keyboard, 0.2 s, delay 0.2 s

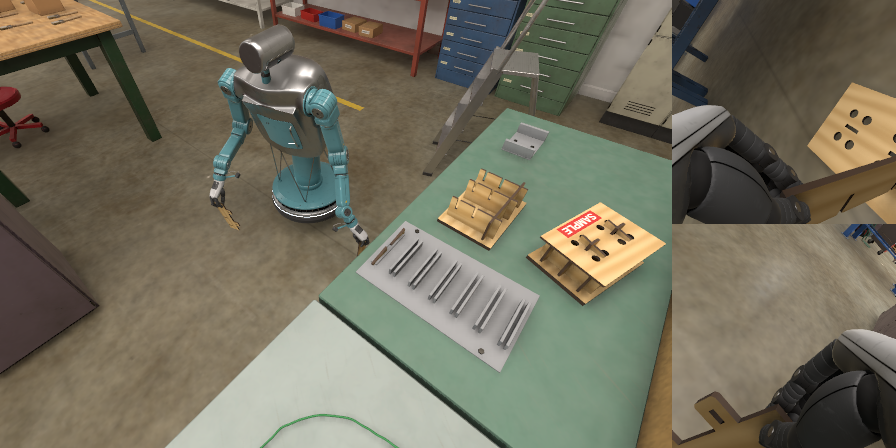R -632 1202 1229, 0 100 0, -46 0 -89, 0, tips 15 39 124, 20 54 125, 3 54 125. L 101 1390 1100, 8 99 11, -80 0 59, 0, tips 15 -38 125, 21 -53 126, 4 -53 124. Base. Camera 1587, -2 74 67, 100 2 0

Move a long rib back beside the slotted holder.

B -11 -45 0.0
